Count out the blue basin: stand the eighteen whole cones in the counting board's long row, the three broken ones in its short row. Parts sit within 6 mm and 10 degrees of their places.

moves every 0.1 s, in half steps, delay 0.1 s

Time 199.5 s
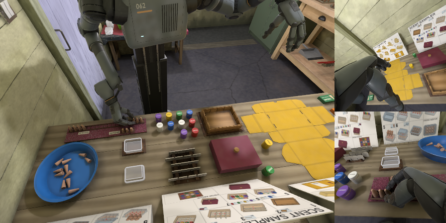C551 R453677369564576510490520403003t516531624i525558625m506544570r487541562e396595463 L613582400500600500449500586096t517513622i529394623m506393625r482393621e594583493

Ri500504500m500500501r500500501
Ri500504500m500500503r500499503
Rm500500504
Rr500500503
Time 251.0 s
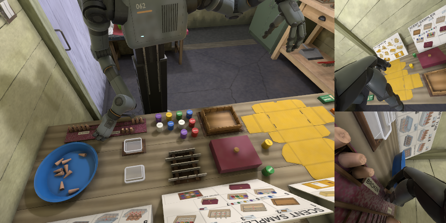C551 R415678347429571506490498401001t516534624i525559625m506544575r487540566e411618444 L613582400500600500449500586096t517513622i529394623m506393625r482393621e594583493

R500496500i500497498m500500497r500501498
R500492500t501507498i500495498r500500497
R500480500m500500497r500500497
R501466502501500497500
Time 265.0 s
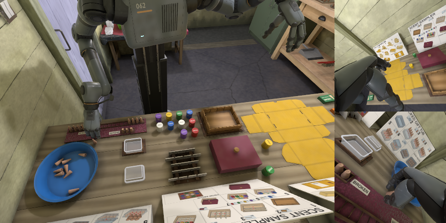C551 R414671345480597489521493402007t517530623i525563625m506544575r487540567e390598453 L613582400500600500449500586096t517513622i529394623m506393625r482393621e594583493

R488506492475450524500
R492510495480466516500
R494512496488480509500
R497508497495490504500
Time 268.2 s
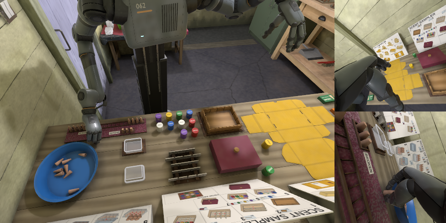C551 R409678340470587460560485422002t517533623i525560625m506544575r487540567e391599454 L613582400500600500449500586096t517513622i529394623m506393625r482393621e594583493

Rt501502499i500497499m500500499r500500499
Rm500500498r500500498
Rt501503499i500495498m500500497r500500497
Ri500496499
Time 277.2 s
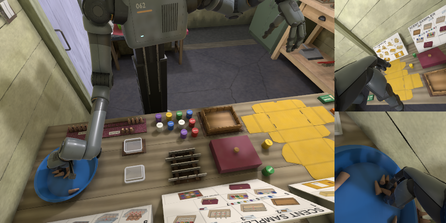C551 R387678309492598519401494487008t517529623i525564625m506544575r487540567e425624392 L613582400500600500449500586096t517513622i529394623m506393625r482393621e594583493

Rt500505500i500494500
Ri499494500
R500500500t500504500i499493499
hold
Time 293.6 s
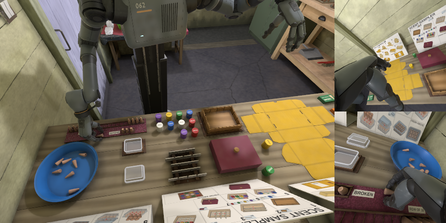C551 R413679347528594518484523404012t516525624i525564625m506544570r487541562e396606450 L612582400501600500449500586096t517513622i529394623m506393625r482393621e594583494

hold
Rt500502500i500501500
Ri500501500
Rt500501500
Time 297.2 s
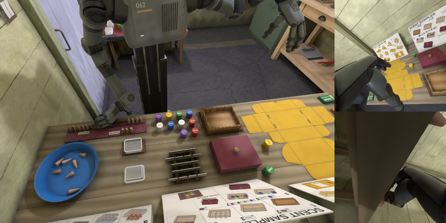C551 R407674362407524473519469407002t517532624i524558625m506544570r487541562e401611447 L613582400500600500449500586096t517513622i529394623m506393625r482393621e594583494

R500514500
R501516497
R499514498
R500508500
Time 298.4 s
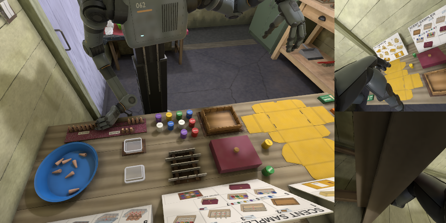C551 R407677362406523473519468407003t515532623i525560625m506544570r487541562e403612445 L613582400500600500449500586096t517513622i529394623m506393625r482393621e594583494

Rt501495501i501504500
Rt501495501
Rt501495501i500502500
Rt501497500
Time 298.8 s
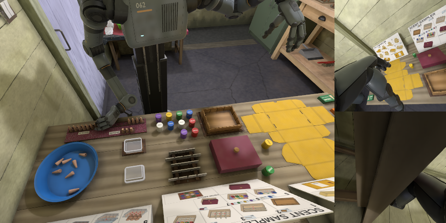C551 R407677362406523473519468407010t515527624i525564625m506544570r487541562e403612445 L613582400500600500449500586096t517513622i529394623m506393625r482393621e594583494

Rt501498500
hold
Rt501500500
hold
Rt501501500
R500498500
R500486500t501502499
R498470501
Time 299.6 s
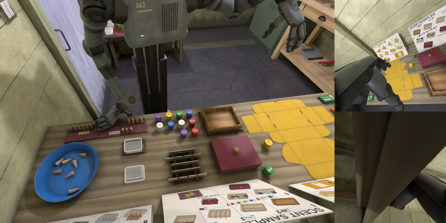C551 R407677362407524473518468407012t516525624i525564625m506544570r487541562e403612445 L613582400500600500449500586096t517513622i529394623m506393625r482393621e594583494

R498460501t500502500i500501500m500500502r500500502
R497454497499500498500m500500503r500499503
R494440483503496490500m500500504r500499503
R490426461509492477500t500501500r500499503
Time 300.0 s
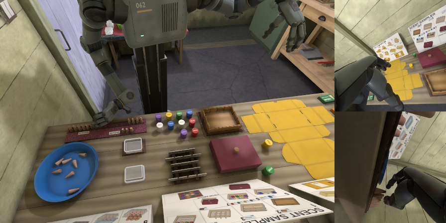C551 R406668362407525473518468407010t516528624i525565625m506544572r487540564e400609449 L613582400500600500449500586096t517513622i529394623m506393625r482393621e594583494

R481438426516486458500m500500502r500500502
R474458397522480440500i500499500
R475476388527476436500e436458467
R475486390530476437500e444468453
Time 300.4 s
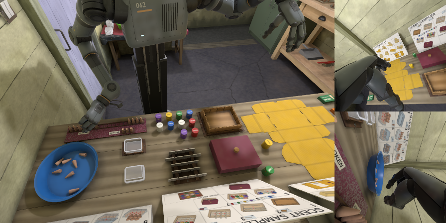C551 R403657344425559470519475405009t516528624i525564625m506544575r487540567e389599449 L613582400500600500449500586096t517513622i529394623m506393625r482393621e594583494

R477492395529478442500e443466434
R479496401529480446500e430448407
R480500403530480450500
R482512413530484454500
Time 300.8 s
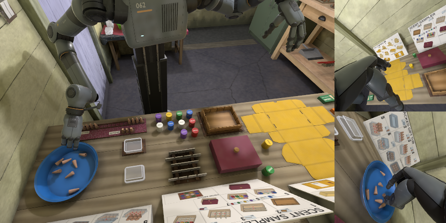C551 R399657321462590478526487404009t516528624i525564625m506544575r487540567e375590434 L613582400500600500449500586096t517513622i529394623m506393625r482393621e594583494

R484522423528486461500
R484530429529488463500
R485544439525490469500
R489556453517494478500
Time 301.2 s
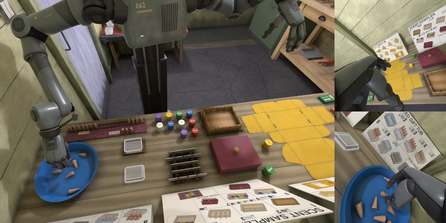C551 R396662305491600496534499406009t516528623i525564625m506544575r487540567e365573406 L613582400501600500449500586096t517513622i529394623m506393625r482393621e594583494

R491552476508498488500
R495538493
R500522504
R501506504500500500500
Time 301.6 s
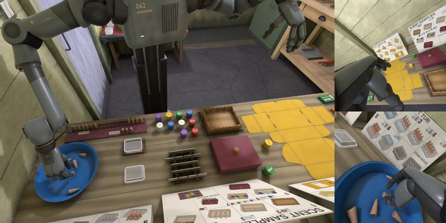C551 R395672300499600501536501407009t516528623i525564625m506544575r487540567e368571392 L613582399500600500449500586096t517513622i529394623m506393625r482393621e594583494

hold
hold
hold
hold
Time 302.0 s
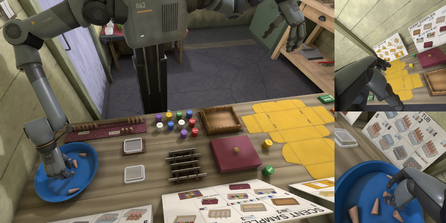C551 R395672300499600501536501407009t516528623i525564625m506544575r487540567e368571392 L613582400500600500449500586096t517513622i529394623m506393625r482393621e594583494

hold
R500502500
R500512500
R501518497502502499500
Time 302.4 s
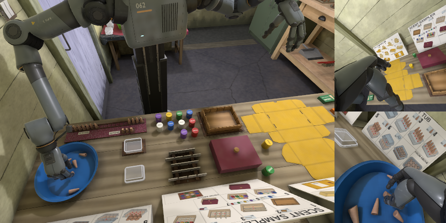C551 R395673300499600501536501407009t516528623i525564625m506544575r487540567e368572392 L613582400500600500449500586096t517513622i529394623m506393625r482393621e594583493

R501518497
R499514498
R500508500
hold
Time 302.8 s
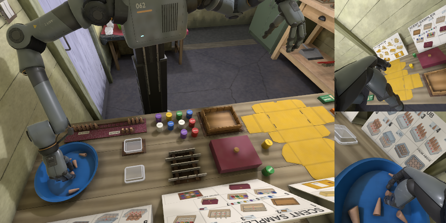C551 R395676299499600502535502406009t516528623i525564625m506544575r487540567e370575391 L613582400500600500449500586096t517513622i529394623m506393625r482393621e594583493

hold
R499504503
R499506503498498501500
hold
R500502500
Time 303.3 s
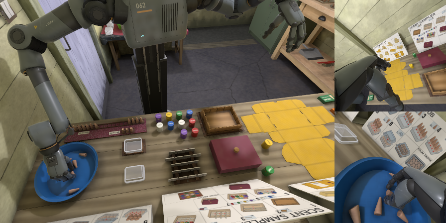C551 R395677300499600501536501407009t516528623i525564625m506544575r487540567e370576391 L613582400500600500449500586096t517513622i529394623m506393625r482393621e594583494

hold
Ri500501499
Rt500503500i499496500
Rt500505500i499495500
hold
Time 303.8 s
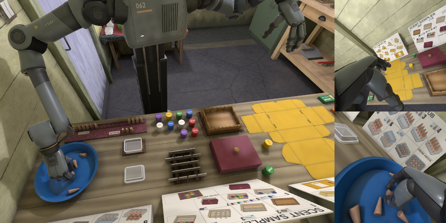C551 R395677300499600501536501407007t517530623i525562625m506544575r487540567e370576391 L613582400500600500449500586096t517513622i529394623m506393625r482393621e594583494

Rt501500500
Rt501503499i500495498m500500499r500500499
Rm500500497r500500497
Rt501505499i500495499
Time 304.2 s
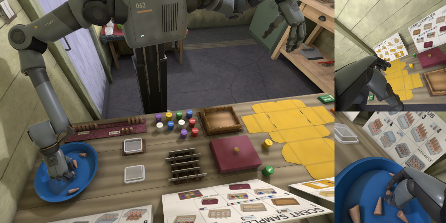C551 R395677300499600501536501407005t517530624i525560625m506544574r487540566e370576391 L613582400500600500449500586096t517513622i529394623m506393625r482393621e594583494

Rm500500497r500500497
Rm500500498r500501498
Rm500500498
hold
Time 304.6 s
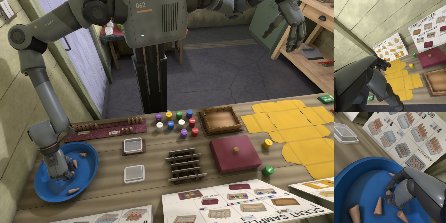C551 R395677300499600501536501407005t517530624i525560625m506544570r487541562e370576391 L613582400500600500449500586096t517513622i529394623m506393625r482393621e594583494

R500500500
R500496500
R499490498
R499478498
R501464504500502500500
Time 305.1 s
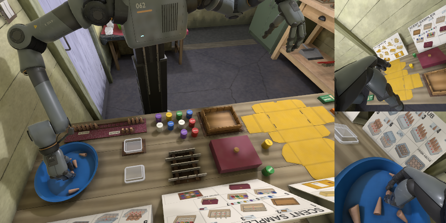C551 R395676300499600501536501407005t517531624i525560625m506544570r487541562e369575391 L613582400500600500449500586096t517513622i529394623m506393625r482393621e594583493

R509448522500508500500
R520444548500514500500
R536460578500522500500
R545480603500528500500
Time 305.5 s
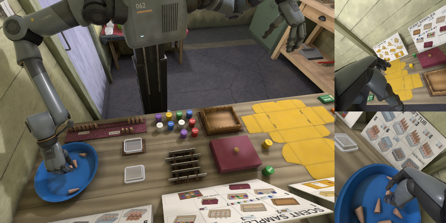C551 R397666305499600501531501405005t517531624i525560625m506544570r487541562e366570399 L613582399500600500449500586096t517513622i529394623m506393625r482393621e594583494

R547490613500532500500
R549498612500534500500
R551510611500534500500
R548522604500532500500
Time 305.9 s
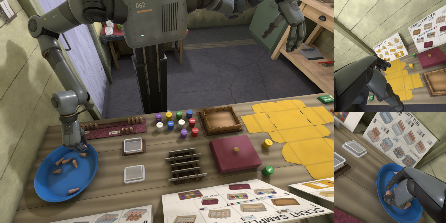C551 R408664329500600502509502400005t517531624i525560625m506544570r487541562e368581426 L613582400500600500449500586096t517513622i529394623m506393625r482393621e594583493

R537540580500526500500
R526554552500516500500
R514552525
R505536507502502499500
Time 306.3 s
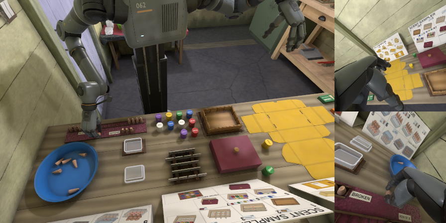C551 R416672347499600501489501401005t517531624i525560625m506544570r487541562e381593446 L613582400500600500449500586096t517513622i529394623m506393625r482393621e594583493

R501520502
R500506500500500500500
Rt500504499
hold
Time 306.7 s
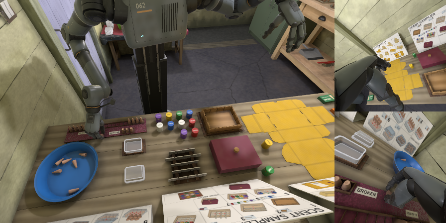C551 R417677348500600502489502401005t517531624i525560625m506544570r487541562e383596446 L613582400501600500449500586096t517513622i529394623m506393625r482393621e594583493

Rt500503499i500497499
Rt501501500i500499500
Rt501500500i500501500
Rt501499500i500502500
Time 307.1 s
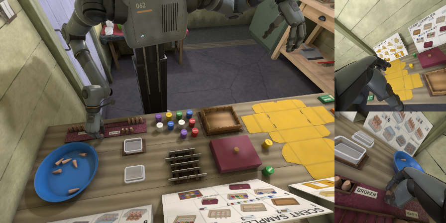C551 R417677348500600502489502401005t516530624i525560625m506544570r487541562e383596446 L613582400500600500449500586096t517513622i529394623m506393625r482393621e594583494

Rt500498500i500502500
Rt500497500i500503500
Rt500497500
Rt500499500i500503500m500500502r500500502
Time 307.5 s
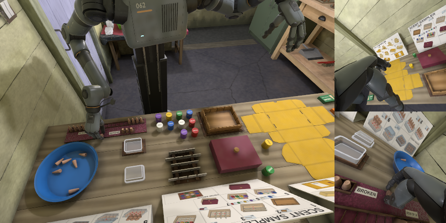C551 R417677348500600502489502401008t516528624i525562626m506544570r487541562e383596446 L613582400500600500449500586096t517513622i529394623m506393625r482393621e594583494

Rt500501500m500500504r500499503
Rr500499503
Ri500500499m500500503r500499502
hold
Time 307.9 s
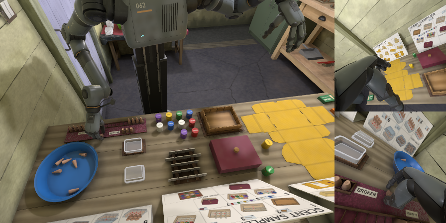C551 R417677348500600502489502401010t516528624i525565626m506544573r487540565e383596446 L613582400500600500449500586096t517513622i529394623m506393625r482393621e594583494

Rr500500501
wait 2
R489502498514504480500
R480506497526508460500
R479506495526510460500
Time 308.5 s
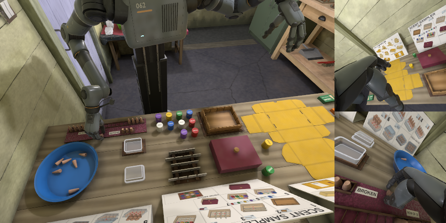C551 R416677348506600506488506401010t516528624i525565625m506544575r487540566e381594444 L613582400500600500449500586096t517513622i529394623m506393625r482393621e594583493

R483504496519510471500
R491500499511506485500
R498498501504502494500
hold
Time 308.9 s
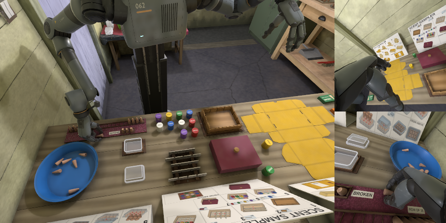C551 R413678347528594518484523404010t516528624i525565625m506544575r487540566e372586436 L612582399501600500449500586096t517513622i529394623m506393625r482393621e594583494

hold
hold
hold
R500502500
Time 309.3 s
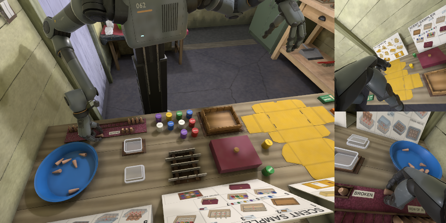C551 R413678347529594518484524404010t516528624i525565625m506544575r487540566e372585436 L613582400500600500449500586096t517513622i529394623m506393625r482393621e594583494

R501506497
R500510496
R500500500t501501500
Rt501503499
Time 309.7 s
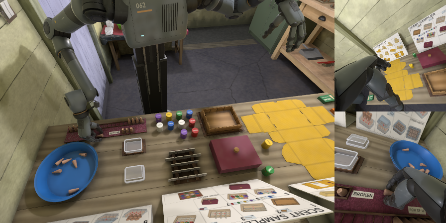C551 R413678347529594518484523404012t516526624i525565625m506544575r487540566e372586435 L613582400500600500449500586096t517513622i529394623m506393625r482393621e594583493

hold
Rt500501500
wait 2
R499498498t500501500i500499500
R500496496t500505500i499496500
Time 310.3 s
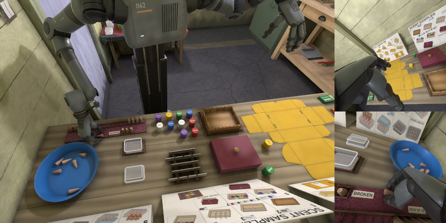C551 R413678347529594518484524404009t517529624i525565625m506544575r487540566e372586436 L613582400500600500449500586096t517513622i529394623m506393625r482393621e594583494

hold
Rt500505500i500496500
Rt500505500i499496500
Rt500501500i500499500
